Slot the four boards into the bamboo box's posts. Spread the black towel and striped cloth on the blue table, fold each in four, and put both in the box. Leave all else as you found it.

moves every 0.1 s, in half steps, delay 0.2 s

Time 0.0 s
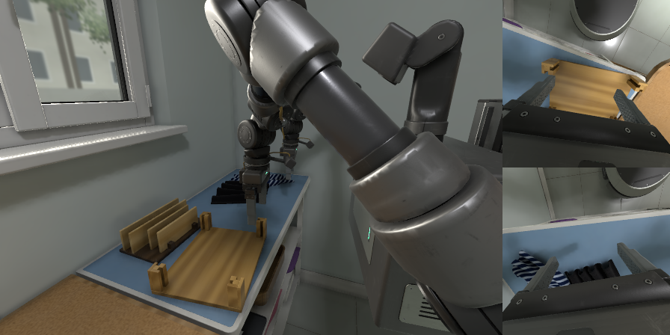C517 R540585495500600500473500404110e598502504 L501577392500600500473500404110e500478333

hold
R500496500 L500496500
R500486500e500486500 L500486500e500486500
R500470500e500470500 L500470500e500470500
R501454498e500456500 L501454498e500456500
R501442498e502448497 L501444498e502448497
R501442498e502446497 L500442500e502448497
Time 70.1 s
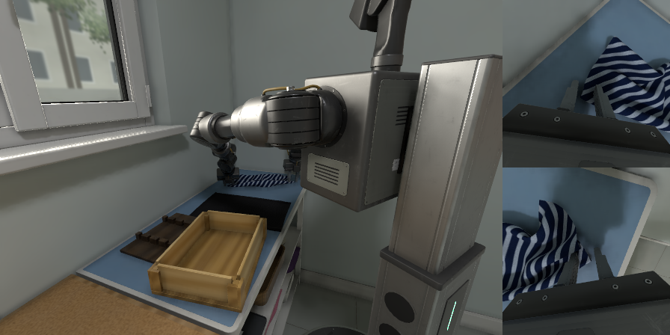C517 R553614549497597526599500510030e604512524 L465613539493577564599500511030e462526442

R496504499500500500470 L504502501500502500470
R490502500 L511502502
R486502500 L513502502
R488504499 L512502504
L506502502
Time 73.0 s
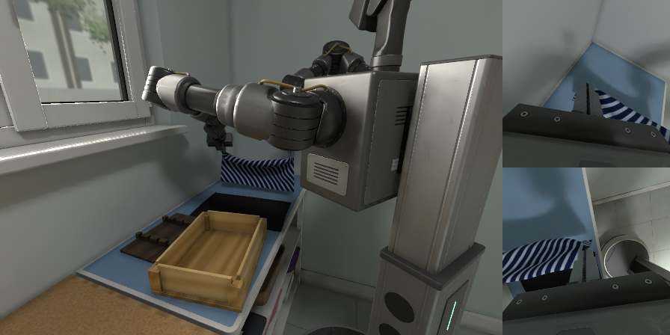C517 R540564493510597524593500462002e581466499 L463563524503564577600500496003e439495417

R504546508 L504546508
R510570524501500498500 L509572526503498499500
R517580543507500497500 L517580546504494501500
R522578559509500497500 L524580560506490499500
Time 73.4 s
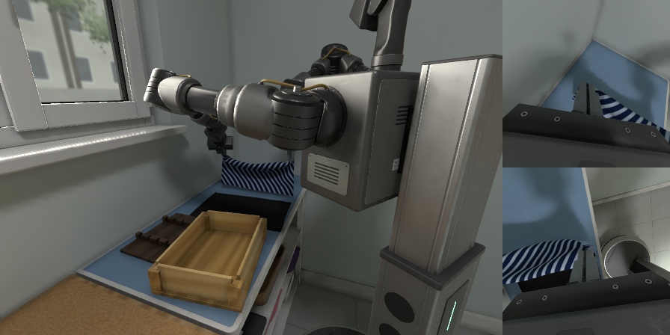C517 R541571495510596524593500462002e579471501 L464570526503564577600500497003e440499420

R530572566512502496500 L530572566507488500500
R532566570512500496500 L530566569509488501500
R532566570512500496500 L530566569509488501500
R529566571511500495500e504548519 L530566569509488501500
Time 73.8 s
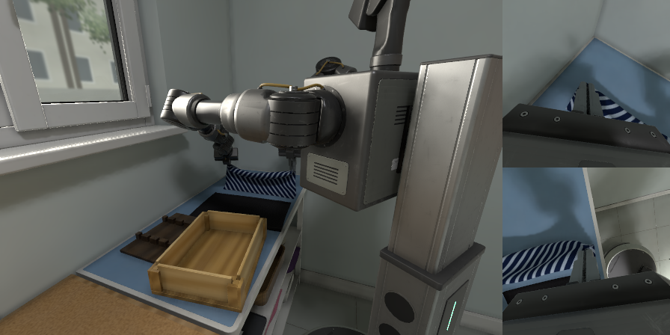C517 R546586507513594531592500462002e579482507 L468585538497561579600500503003e448512431

R527564570511500495500 L528564568507486500500
R524552557509500497500 L525554559507488500500
R521540544508500498500 L520540545506492502500
R513522523506500499500 L512522525
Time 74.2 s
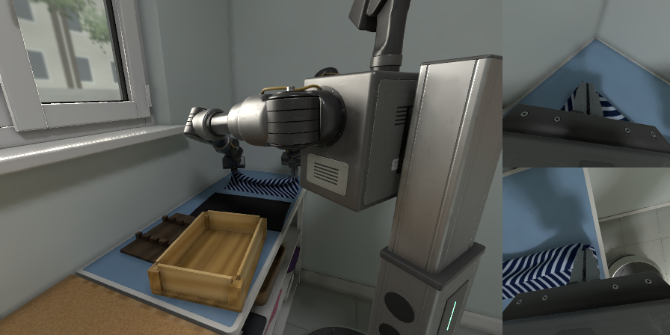C517 R552599521516591537592500462002e580491510 L474598552490557582599500512003e461525442

L504506508502498501500
hold
hold
hold
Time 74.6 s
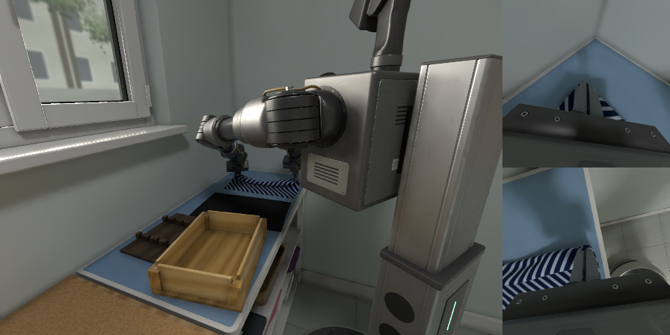C517 R553601523516591539593500462002e580494511 L475600554489556582599500513003e465529444

hold
R500500500500500500523 L500500500500500500524
hold
hold
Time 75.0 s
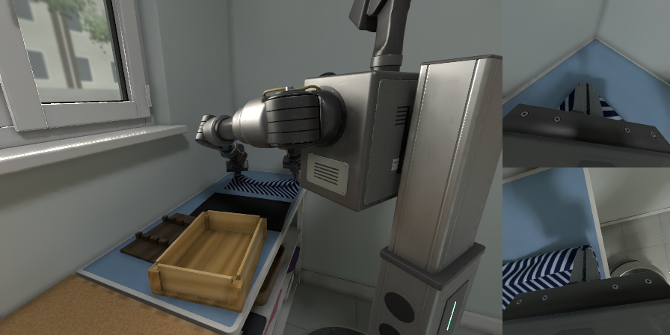C517 R553601523516591539593500462002e580494511 L475600554489556582599500513003e465529444

hold
hold
hold
hold
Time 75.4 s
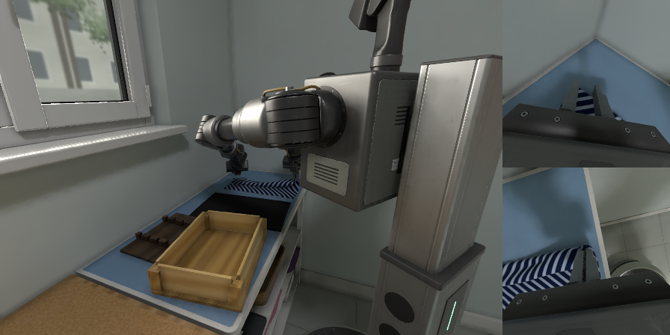C517 R553601523516591539593500462023e580494511 L475600554489556582599500513027e465529444

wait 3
R503498499 L499498502
R511484498497500501500 L492486509498500499500
R518470491493500503500 L482474512496500499500
R505454465487500505500 L475458487488500499500
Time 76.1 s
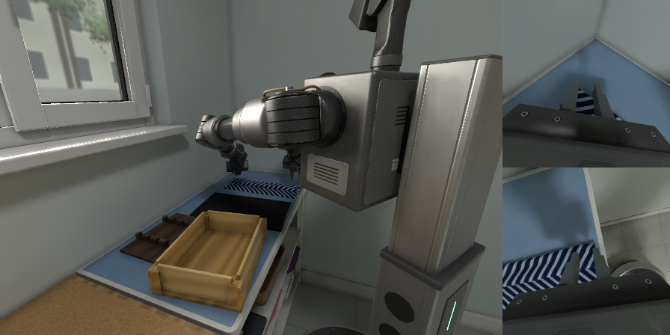C517 R553600523516591539593500462025e581493511 L474599554489556582599500513027e465529444

R484452435480500508500 L472454452481500499500e457428478
R462464411477500509500 L466458426477504499500
R454488401477502509500e483488486 L462474413475510497500
R450522403480502508500 L465508410478522497500
